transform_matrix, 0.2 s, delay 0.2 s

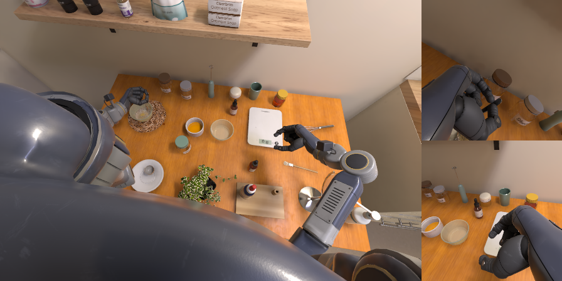R 408 -103 222, -15 64 -75, 97 24 1, 19, tips 15 23 124, 15 71 126, 6 43 74, -10 40 66, -21 39 59. L 467 494 124, 64 -67 -38, -72 -69 1, 0, tips 18 -36 106, 19 -54 107, 6 -45 65, -10 -42 58, -22 -41 53. Base. Head 22 66. Camera 88 24 782, 38 15 -91, 38 -93 0
right matrix: -0.187 0.971 -0.147 0.408 0.729 0.238 0.642 -0.103 0.658 0.013 -0.753 0.222; gripper: 0.019; thumb: 0.015 0.023 0.124; index: 0.015 0.071 0.126; middle: 0.006 0.043 0.074; ring: -0.010 0.040 0.066; little: -0.021 0.039 0.059
left matrix: 0.266 -0.721 0.640 0.467 -0.269 -0.693 -0.669 0.494 0.926 0.006 -0.378 0.124; gripper: 0.000; thumb: 0.018 -0.036 0.106; index: 0.019 -0.054 0.107; middle: 0.006 -0.045 0.065; ring: -0.010 -0.042 0.058; little: -0.022 -0.041 0.053
base: 0.000 0.000 0.000
head: 0.387 1.150

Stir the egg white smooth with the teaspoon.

right matrix: -0.187 0.971 -0.147 0.408 0.729 0.238 0.642 -0.103 0.659 0.013 -0.752 0.222; thumb: 0.015 0.022 0.124; index: 0.015 0.071 0.125; middle: 0.006 0.043 0.073; ring: -0.010 0.041 0.065
left matrix: 0.268 -0.718 0.642 0.465 -0.269 -0.696 -0.666 0.504 0.925 0.006 -0.379 0.124; thumb: 0.018 -0.040 0.104; index: 0.020 -0.052 0.106; middle: 0.006 -0.044 0.064; little: -0.021 -0.041 0.053
head: 0.386 1.149
